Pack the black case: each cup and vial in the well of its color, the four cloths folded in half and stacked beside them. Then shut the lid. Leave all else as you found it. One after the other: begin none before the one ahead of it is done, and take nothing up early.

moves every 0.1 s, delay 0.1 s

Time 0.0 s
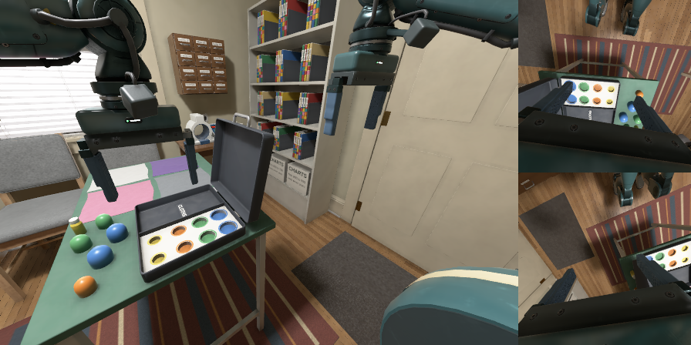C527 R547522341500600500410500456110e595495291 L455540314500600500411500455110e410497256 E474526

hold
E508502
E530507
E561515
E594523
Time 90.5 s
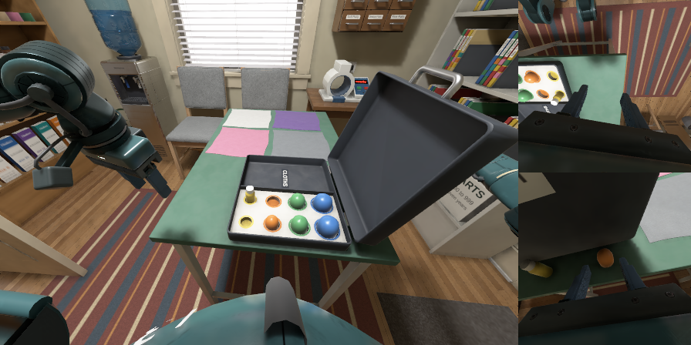C541 R583595362424564508510500599052e607555284 L443567314506598516406499535059e374525274 E506540

R495504500
R495504500
R496504501
R496503501
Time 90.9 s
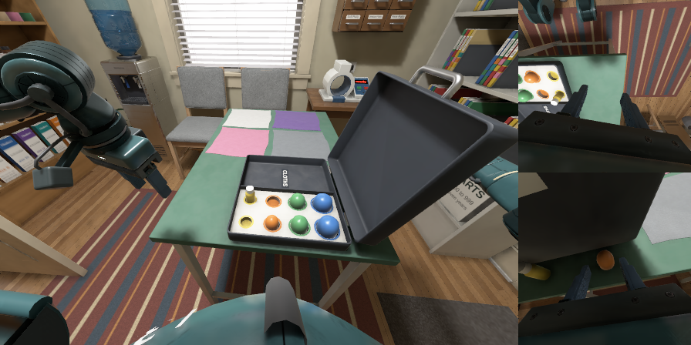C541 R581596362424564508510500599052e607556284 L443567314506598516406499535059e374525274 E506540

R496503501
R496504500
R495504500
R496504500500501500500
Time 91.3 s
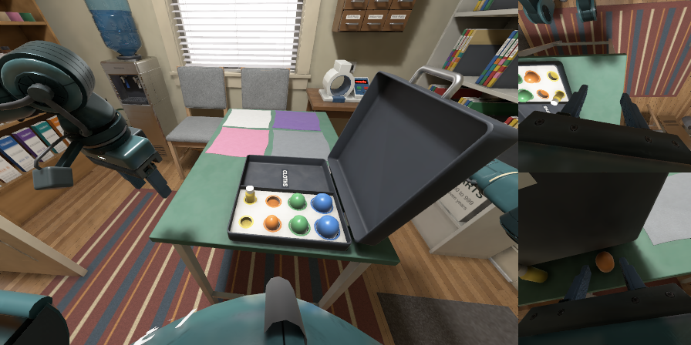C541 R579598362424564508510500600052e607557284 L443567314506598516406499535059e374525274 E506540

R496504501
R496504501
R495503501
R495503500
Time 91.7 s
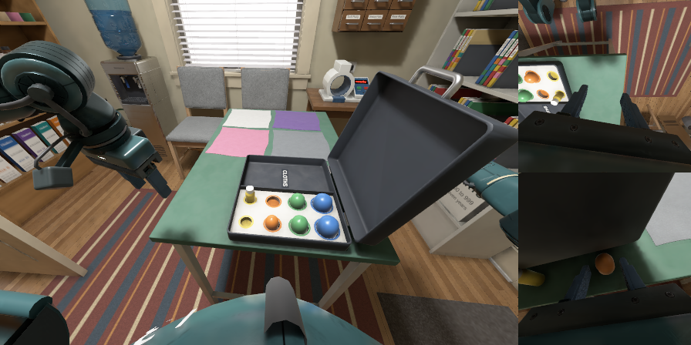C541 R577600363424564508511500599052e607558284 L443567314506598516406499535059e374525274 E506540

R496504500
R496504501
R496503501
R497502500
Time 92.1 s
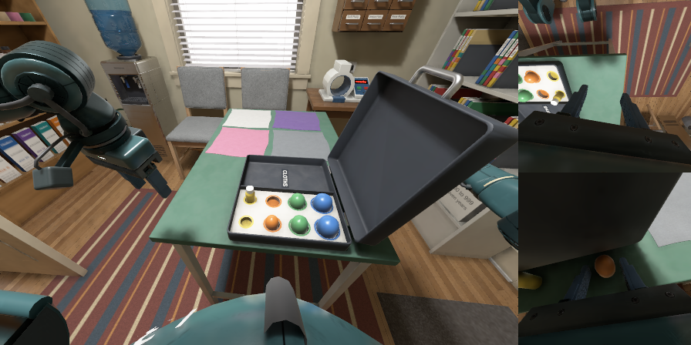C541 R575601363424564508511500599052e607559284 L443567314506598516406499535059e374525274 E506540

hold
hold
hold
R500500500500500499497
hold
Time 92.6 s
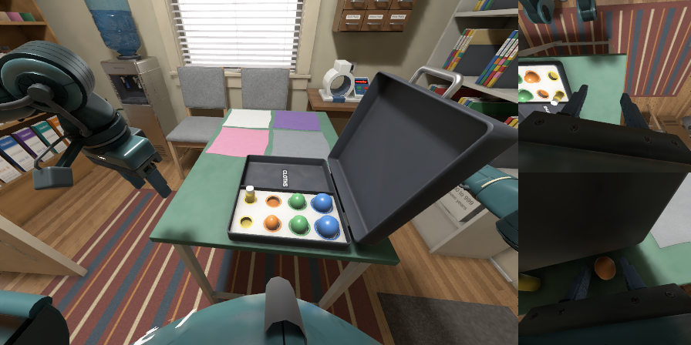C541 R575601363424564508511500599052e607559284 L443567314506598516406499535059e374525274 E506540

R500500500500500500500
R501500500500500500497
hold
R500500500500500500497
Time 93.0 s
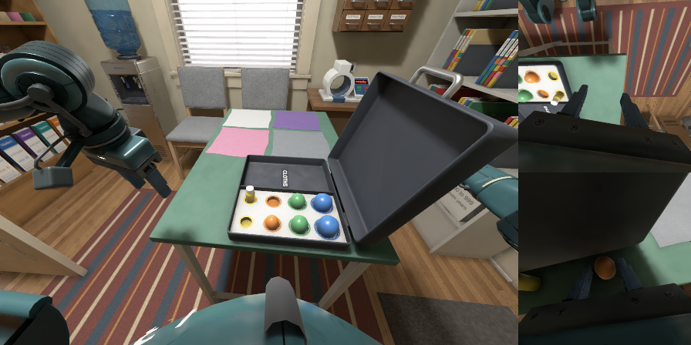C541 R575601363424565508511500599046e607559284 L443567314506598516406499535059e374525274 E506540

hold
R500500500500500500497
hold
R500500500500500500497
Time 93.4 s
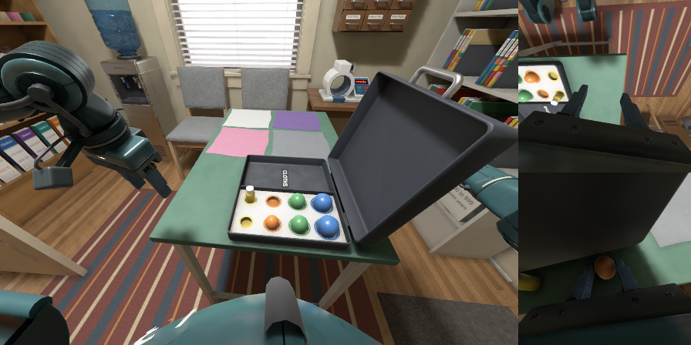C541 R575602363424565508511500599040e607559284 L443567314506598516406499535059e374525274 E506540

hold
R500500500500500500497
hold
R500500500500500500497
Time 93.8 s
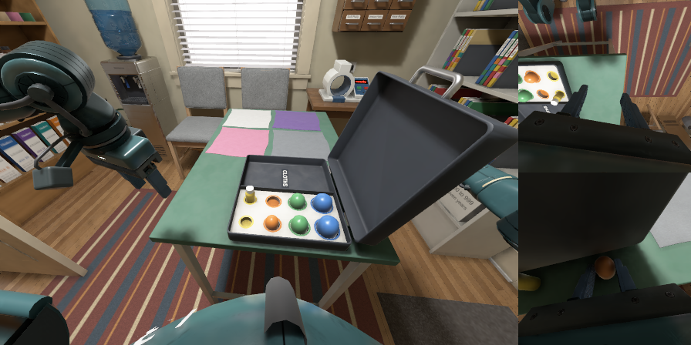C541 R575601363424565508511500599035e607559284 L443567314506598516406499535059e374525274 E506540

hold
hold
R500500500500500500497
hold
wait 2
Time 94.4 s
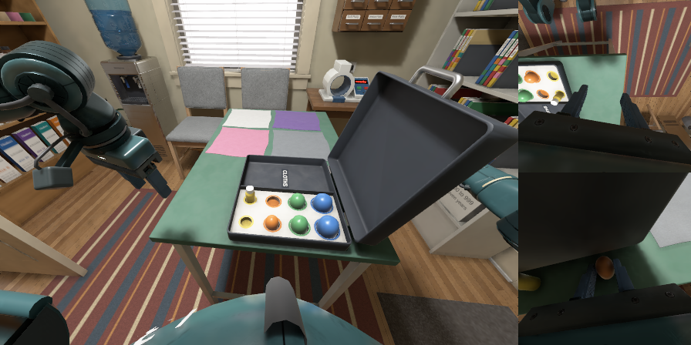C541 R575601363424565508511500599031e607559284 L443567314506598516406499535059e374525274 E506540

R507498500500500500497
R514495498
R518488494
R520482490
